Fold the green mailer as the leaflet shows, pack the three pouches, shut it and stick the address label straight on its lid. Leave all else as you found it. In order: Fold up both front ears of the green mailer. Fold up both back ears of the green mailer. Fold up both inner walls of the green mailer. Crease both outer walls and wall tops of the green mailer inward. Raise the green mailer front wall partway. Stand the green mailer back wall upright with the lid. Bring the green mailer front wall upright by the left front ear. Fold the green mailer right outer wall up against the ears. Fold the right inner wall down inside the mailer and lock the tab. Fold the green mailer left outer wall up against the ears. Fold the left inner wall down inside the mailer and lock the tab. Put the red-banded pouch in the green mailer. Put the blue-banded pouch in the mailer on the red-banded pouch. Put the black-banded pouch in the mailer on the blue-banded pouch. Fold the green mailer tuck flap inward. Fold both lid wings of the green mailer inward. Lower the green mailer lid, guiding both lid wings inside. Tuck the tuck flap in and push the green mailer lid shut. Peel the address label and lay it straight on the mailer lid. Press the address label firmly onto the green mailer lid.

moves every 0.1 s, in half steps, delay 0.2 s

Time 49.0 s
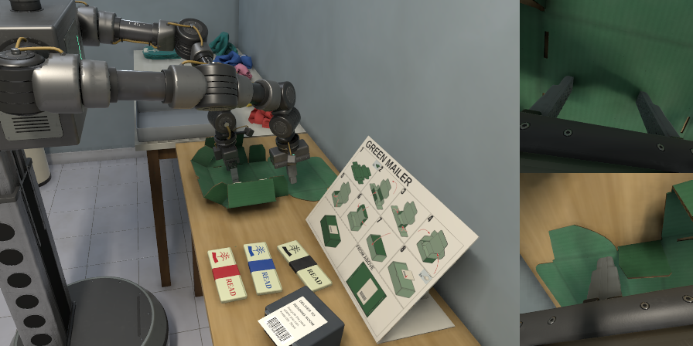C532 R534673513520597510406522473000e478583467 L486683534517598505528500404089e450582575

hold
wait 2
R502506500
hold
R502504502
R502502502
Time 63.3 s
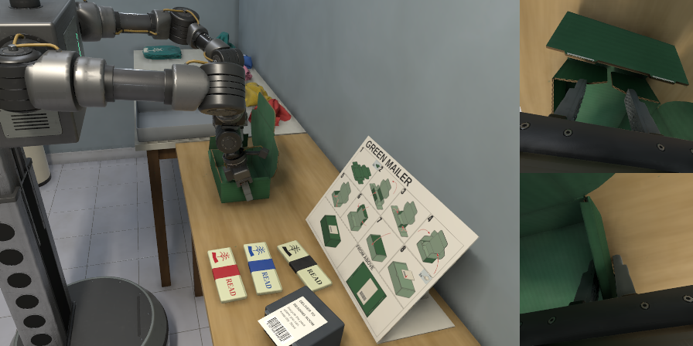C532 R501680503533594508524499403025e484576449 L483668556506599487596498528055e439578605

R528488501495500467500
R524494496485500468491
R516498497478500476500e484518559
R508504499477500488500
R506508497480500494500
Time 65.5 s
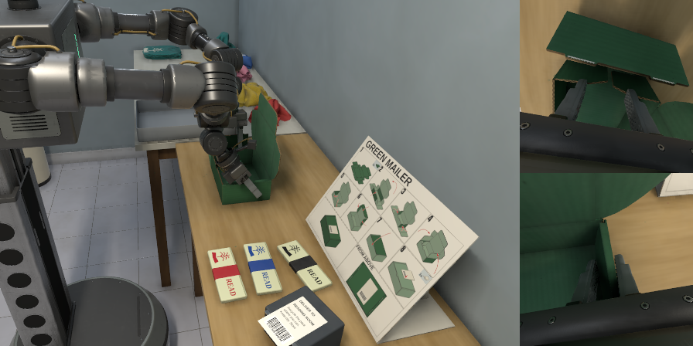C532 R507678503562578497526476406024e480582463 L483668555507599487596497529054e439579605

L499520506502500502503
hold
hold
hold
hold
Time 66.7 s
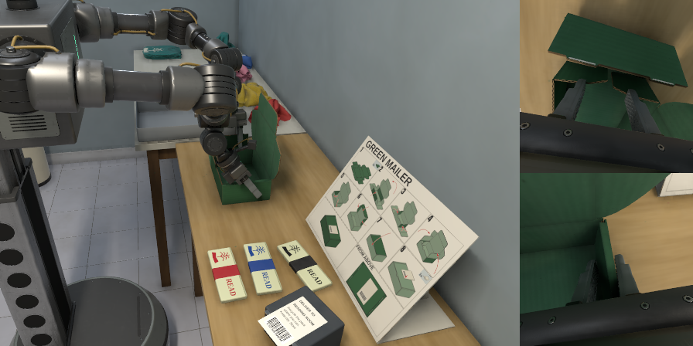C532 R507679503562579497526476407025e480583463 L483668555507599487596497529056e439579605

hold
R510510505500498496510
hold
hold
R500510502500500496496
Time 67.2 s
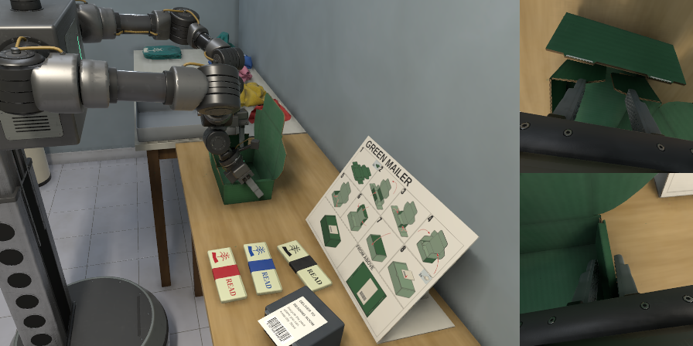C532 R508678503560580496526476407027e480582462 L484667556507599487596497529057e439578605

hold
R500510500500500498500
hold
R502508500502500496490 L502514500500502500500
R504498502507502495490 L508524503500506500500
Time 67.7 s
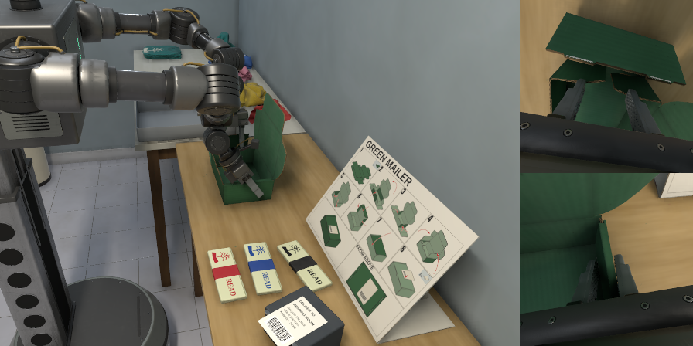C532 R508678503560580496526476407024e480582462 L484667556506599487596498529057e439578605

R506494503507500495500 L510532505502506500500
R508498501
R508508499497498494500 L507530507
R508514499
hold
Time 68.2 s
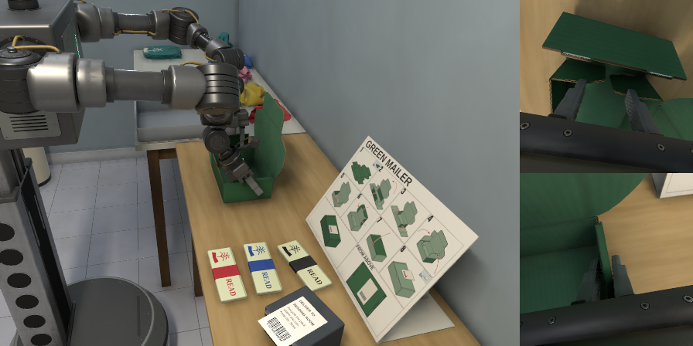C532 R508677504561580499525480405017e481581460 L485668555506599487597497526055e439578604

R508510501
hold
R508506501495502493500
hold
hold
R510508501 L501528506
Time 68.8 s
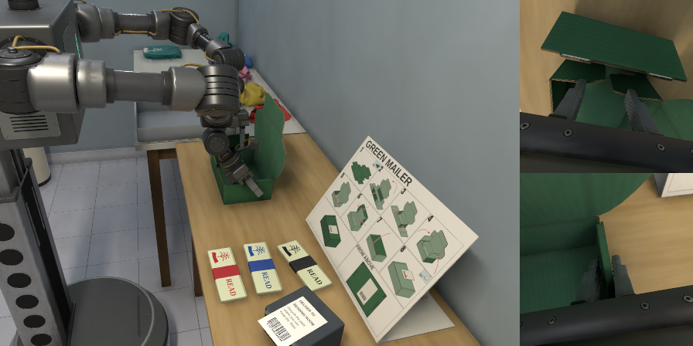C532 R508678503561579500526480406018e481581460 L485668555506599487597497526055e440578604

R512510501 L498528504
R512514501497502492500 L496528502
R512520501497502490500
R512524501497502488500
R512530501497502488500
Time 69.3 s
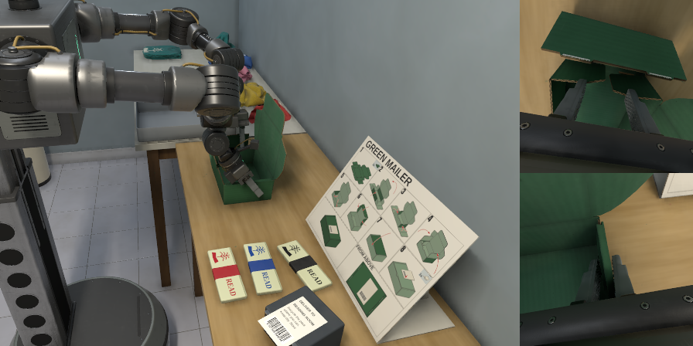C532 R508678503561579500526479406018e481581460 L485668555508599487596496526055e440578604

R512534501495502486500
R512538501e486546519
R514542501e489548511
R516544501e487552511
R516546501
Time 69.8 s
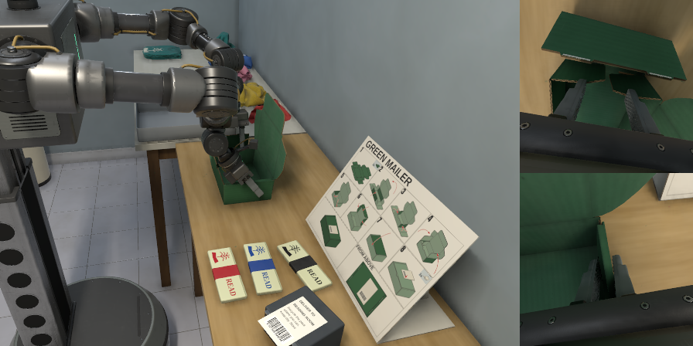C532 R508678503563578499527478406019e480583460 L485668555508599488596496526055e440578604

hold
R510508503500500502500 L510508503500500502500
hold
hold
hold
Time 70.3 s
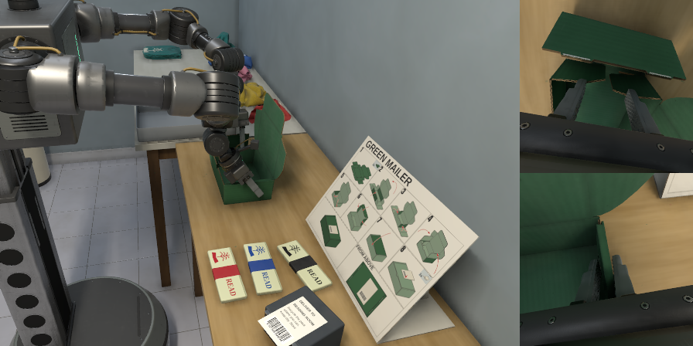C532 R509678504560580500527480406018e481584457 L486668556507599488596496526057e439578604

hold
R504502500495502489500 L500516500
R508498501496500482500 L500522500
R512498503498500478500
R514504503498498478500 L498522502
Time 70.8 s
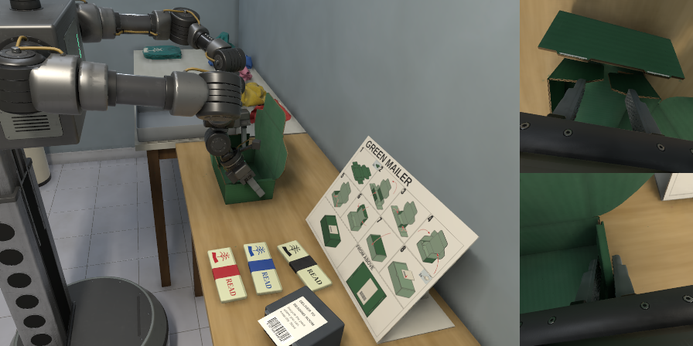C532 R509677504563578500527479406019e481584458 L486668556508599488596496526057e440578604

R514512501498500478500
R516518501498500480500
R516526501498500482500
R518530500498500482500
R518534500500500482500
